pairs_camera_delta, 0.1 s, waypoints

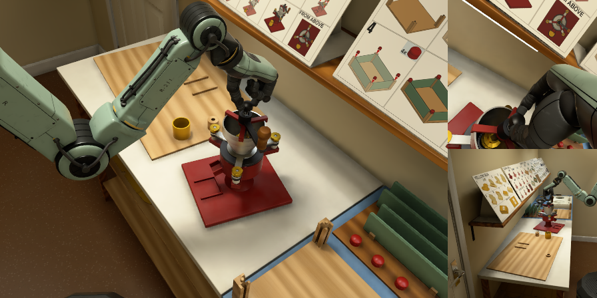R 57 -109 929, -3 70 71, 90 -29 32, 7, tips 21 39 148, 23 76 150, 8 54 76, -13 51 67. Base. Camera 885, 3 -70 -71

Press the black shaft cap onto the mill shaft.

position x=-3 y=+3 z=+0 grip=-7 thumb thumb_x=+7 thumb_y=+33 thumb_z=-14 index index_x=+4 index_y=-33 index_z=-14 middle middle_x=+0 middle_y=+0 middle_z=+0 ring ring_x=+0 ring_y=-1 ring_z=+0 | base forward=+0 left=+0 turn_left=+0.1
